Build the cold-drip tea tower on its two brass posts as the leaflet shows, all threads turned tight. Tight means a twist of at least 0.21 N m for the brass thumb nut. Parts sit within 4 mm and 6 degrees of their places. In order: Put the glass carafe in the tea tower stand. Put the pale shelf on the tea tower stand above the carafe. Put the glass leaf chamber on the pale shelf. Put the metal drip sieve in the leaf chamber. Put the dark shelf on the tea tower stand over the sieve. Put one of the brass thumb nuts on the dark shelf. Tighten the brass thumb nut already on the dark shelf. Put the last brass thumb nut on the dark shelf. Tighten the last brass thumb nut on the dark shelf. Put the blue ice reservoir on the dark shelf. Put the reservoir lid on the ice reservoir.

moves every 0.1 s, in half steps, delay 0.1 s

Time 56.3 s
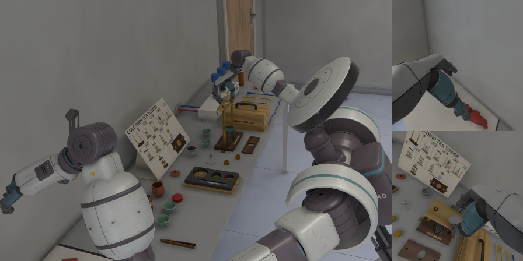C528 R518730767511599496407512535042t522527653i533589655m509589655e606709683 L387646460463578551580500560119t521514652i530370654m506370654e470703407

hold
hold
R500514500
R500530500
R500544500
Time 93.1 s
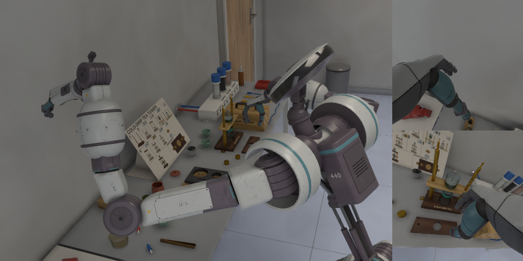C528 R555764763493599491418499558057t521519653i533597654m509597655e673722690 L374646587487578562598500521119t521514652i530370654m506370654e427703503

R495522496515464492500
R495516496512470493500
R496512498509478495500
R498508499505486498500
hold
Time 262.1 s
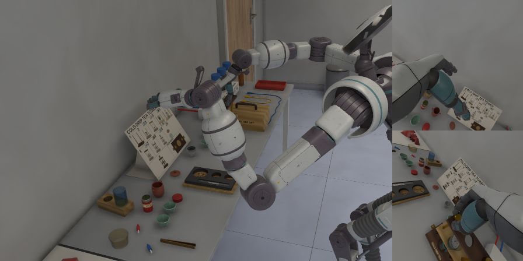C528 R513727750500600500400500497018t522538653i534573654m509579654e646674791 L455667634480549585597500523119t521514652i530370654m506370654e537746579

R496502503500586500500
R496500503500592500500
R496500503501598498500t500512497e438472453
R496500503503604499500
R496500503503608499500e416480429
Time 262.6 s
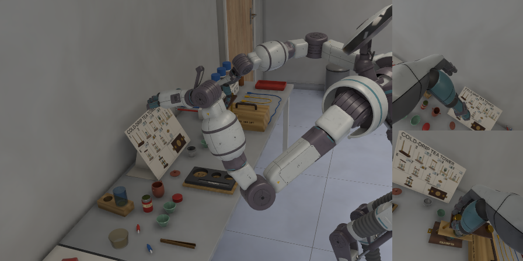C528 R512726750500600498428501569017t522538653i534573654m509578654e634668782 L455667634480549585597500523119t521514652i530370654m506370654e538746579

R498500504503608499500
R498500504504608497500e412498414
R498500504502608496500e417500410
R499498502502608496500
R499500502501608498500e424494400
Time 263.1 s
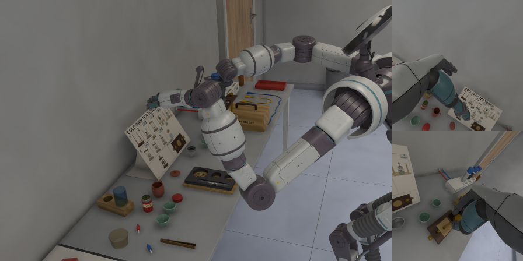C528 R512727751499600499514501599017t522537653i534572654m508578654e614669762 L455667634480549585597500523119t521514652i530370654m506370654e537746579

R500502500502602496500e434460391
R501500498502594496500e442446389
R501500498501584498500e450462395 Le501502498
R501498498500552500500
R499498497500520500500e488492470 Le502500496
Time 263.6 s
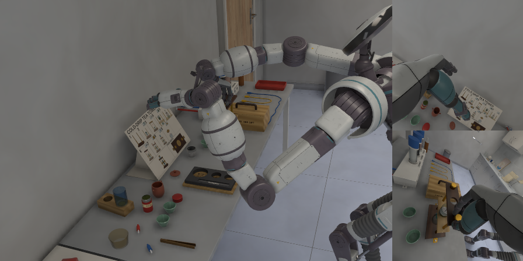C528 R512727751500600500583500556017t521538653i534572654m509579654e601661738 L455667634480549585597500523119t521514652i530370654m506370654e537746579

hold
hold
R501498498500496500500t500509497i499496499m500494498
R501496498500488500500t500503499i500499499m500498499e507494514
R501496498500470500500t500499500i500501500m500501500e517496535
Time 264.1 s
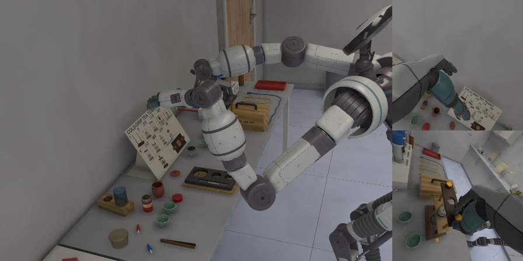C528 R512726751500600500584500555017t521538653i534573654m509579655e601660738 L455667634480549585597500523119t521514652i530370654m506370654e538746579

R501496498500450500500e527500555
R501500498498422499500t499499500e543508582
R499500497498400499500t499499500i500501500m500501500e560520606
R500496500499386502500t499497500i500503500m500503500e575512613 Le498500499
R502500501499382502500t500493500i500509500m500507500
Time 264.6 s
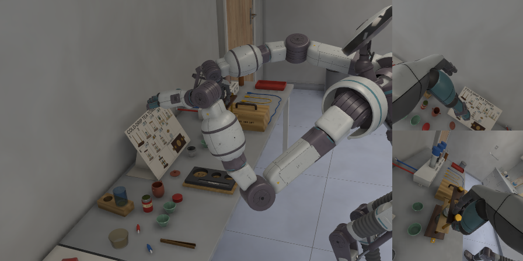C528 R512726750501600500537500593022t521536653i535575654m509581655e613662758 L455667634480549585597500523119t521514652i530370654m506370654e537746578

R503496499499382502500i499510500e586494603
R504502497497384501500t500495500m500503500
R504502497496384503500t500499500m500499500
R503502499496384503500
R504500500496390503500e582524570
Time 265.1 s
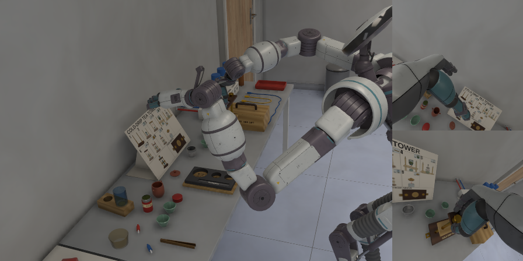C528 R512726750501600501440500580036t521529653i534586654m509586655e634664781 L455667634480549585597500523119t521514652i530370654m506370654e537746578

R504500502497398501500
R503498499496406503500
R503506499496414500500e538544531
R499500502495420502500
R501500503497424501500
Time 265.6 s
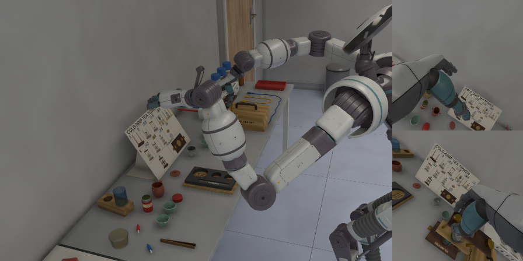C528 R513726750501600501400501509035t521530653i534586654m509585655e646672791 L455667634480549585597500523119t521514652i530370654m506370654e537746579

R501500503497424501500e503546504
R502500501497424501500
R500500500497422501500
R500504500498420499500
R499502502498418499500
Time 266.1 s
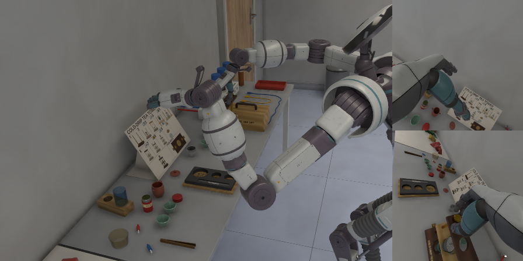C528 R514726750500600501413500450035t521530653i534586654m509585655e644681790 L455667634480549585597500523119t521514652i530370654m506370654e538746579

R500500500498440499500
hold
hold
hold
hold
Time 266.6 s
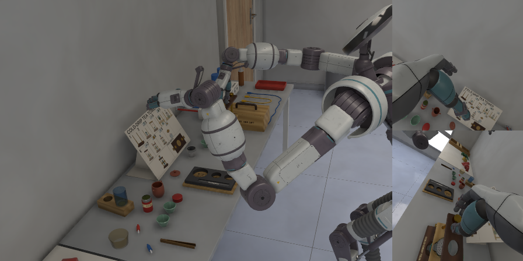C528 R514726750500600500440500420035t521530653i534586654m509585655e636687784 L455667634480549585597500523119t521514652i530370654m506370654e538746579

hold
R498504499500504500500t500503500i500498500m501497500
R500504500500508500500t500505500i500496500m501495500
R502502501500510500500t500505500m500495500
R501500503500510500500t500504500i500496500m500494500
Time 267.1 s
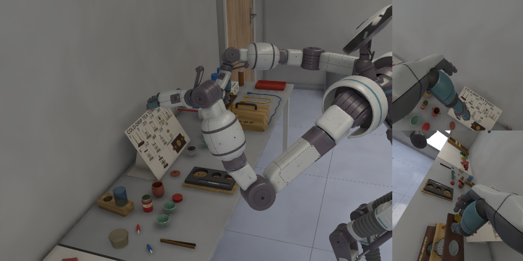C528 R514727750500600500437500422029t521533653i534583654m509582655e637687785 L455667634480549585597500523119t521514652i530370654m506370654e538746579

R500500500500516500500t500504500i500496500m500494500
R498500499500528500500i500496500m500499499
R500500500500548500500t500499500i500496500
R500502500500568500500i500496500e542466529
R500500500500576500500i500496500
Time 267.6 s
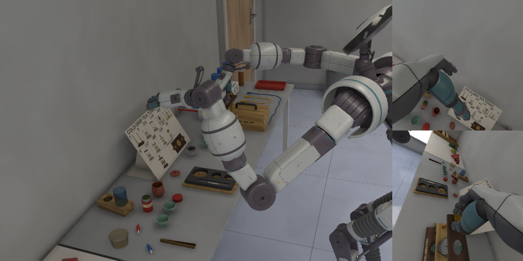C528 R513727750501600501419501442023t521535653i534578654m509580654e643684789 L455667634480549585597500523119t521514652i530370654m506370654e538746579

R499500497499578502500t501503500i500499500m500499500
R498500499499578502500t501509498i499498499m500496499
R497500501500578500500t501514497i499496498m499494498e504466500
R497502501500580500500t501513496i499495498m499493497
R497500501502584501500t501512497m499493498
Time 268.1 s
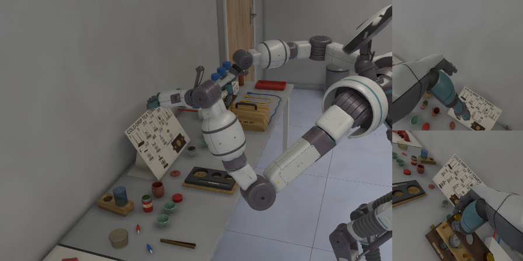C528 R513727750501600499400501506019t521538653i533576654m509579654e646674791 L455667634480549585597500523119t521514652i530370654m506370654e538746579

R496500503502590501500t501512497m500493498e458466471
R495500502503596499500i499495498
R495500502503602499500e429472444
R494500504503606499500
R496500503503608499500e414490424
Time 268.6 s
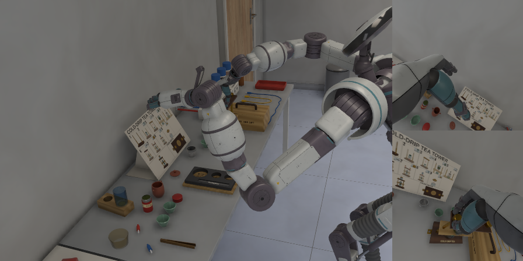C528 R512726750500600499437501578018t521537653i533575653m509578654e632668780 L455667634480549585597500523119t521514652i530370654m506370654e537746578

R496502503502610496500e413502417
R496500503502610496500e413496408
R497500501502608496500e420504407
R497500501502608496500e424498400
R500502500502606496500t502514496i500497500e431478394
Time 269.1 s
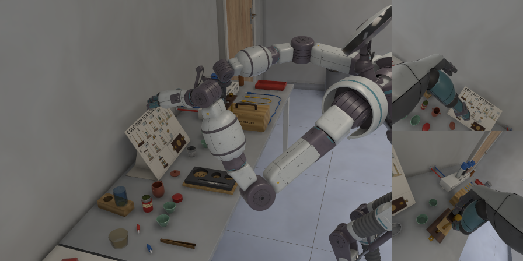C528 R512727751499600499527501596018t520537653i533574653m509578654e612669759 L455667634480549585597500523119t521514652i530370654m506370654e537746579

R500500500502598496500e438452389
R500500500501590498500e444454389
R498498499500564500500e462470416 Le502498501
hold
R500500500
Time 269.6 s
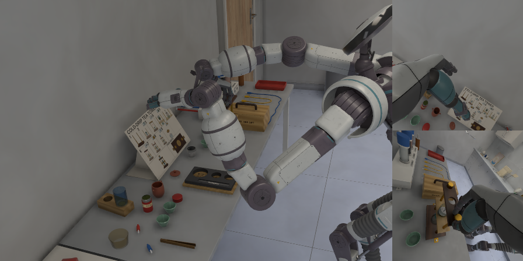C528 R512727751500600500584500554018t520539653i534575654m509579655e601660737 L455668634480549585597500523119t521514652i530370654m506370654e538746579

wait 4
R500498500
hold
hold
R501496498t502508498i499497499m500495498
R503494499500496500500t500502500i500499500m500499500
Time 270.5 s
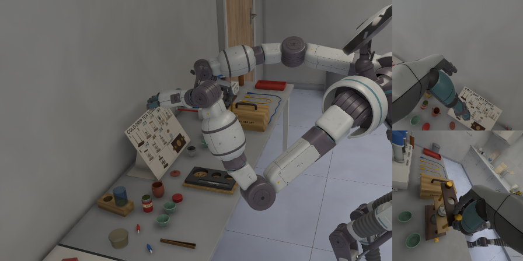C528 R512727751500600500584500554018t521539653i534575654m509579655e601660737 L455667634480549585597500523119t521514652i530370654m506370654e538746579

R501494498500492500500t500499500i500501500m500501500
R501496498500488500500e507500514
R501498498500472500500t500500499i500501500m500501500e519502535
R502500501498452499500t500499500i500501500m500501500e528506558
R500496500497428501500t499496500i500504500m500504500e542504580
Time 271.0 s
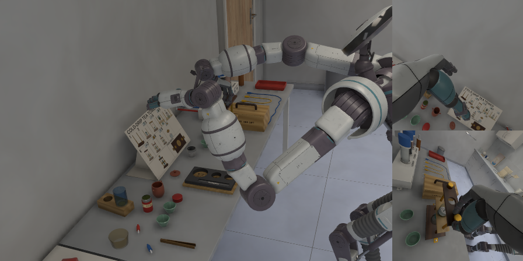C528 R512726750500600500578500563022t521537653i534577654m509581655e603660741 L455668634480549585597500523119t521514652i530370654m506370654e537746579

R503506499497412501500t500494500i499508499m500506499e550518595
R500500500499402502500t500494500i499507500m500504499e563508596 Le498500499
R502502501499400502500m500502500
R500500500499400502500
R503502499499400502500i500501500e574500586
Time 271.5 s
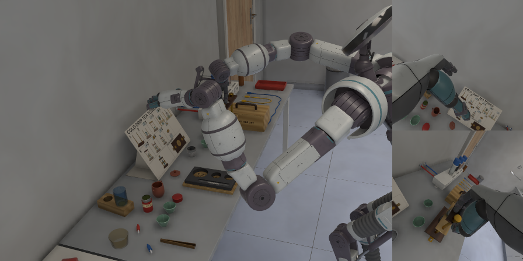C528 R512726751500600500506500600035t521530653i534585654m509586654e619660766 L455667634480549585597500523119t521514652i530370654m506370654e537746579

R503502499499400502500
R504502500497400501500
R502502501497400501500
R503502499497406501500e571520560
R502502501496440503500
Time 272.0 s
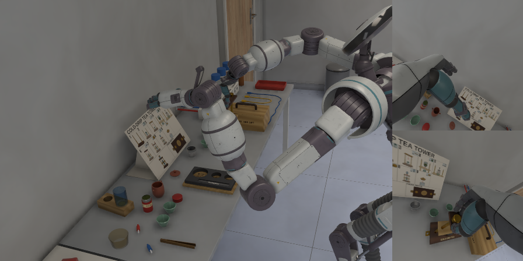C528 R512726751501600501427500568035t521530653i534586654m509586655e637664784 L455667634480549585597500523119t521514652i530370654m506370654e537746579

R500500500496476503500
R501506498497496501500
R499502497
R500502500t501501501i500499501m500498500
R499504502t501504501i500496501m500495500
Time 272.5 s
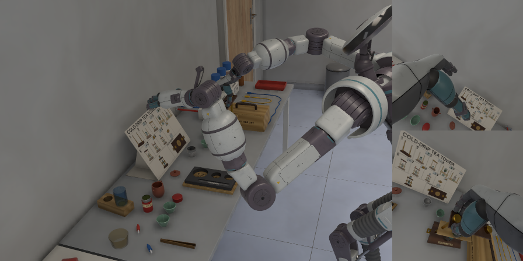C528 R513726750500600500416500554036t521530653i534586654m509586655e640664786 L455668634480549585597500523119t521514652i530370654m506370654e538746579

R502506501500502500500i500495500m500495500
R500504500500504500500t500506500i500493500m500495500
R500502500500504500500t500506500i500493500m500495500
R498502499500506500500t500501500i500494500m500495500
R498502499500508500500i500493499m500495499
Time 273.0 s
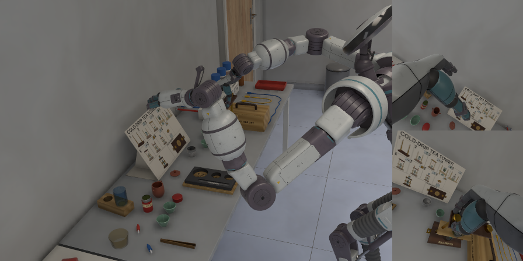C528 R513726751500600500417500556024t521534654i534578655m509579655e640665786 L455667634480549585597500523119t521514652i530370654m506370654e538746579

R498504499500508500500t501508498i500495499m500498499
R500502500500510500500t502510498m500498499
R500502500500516500500i499497499m500498499
R500502500501522498500t501508498i499496498m500496498
R500502500501530498500t501509498i499495498e475488479
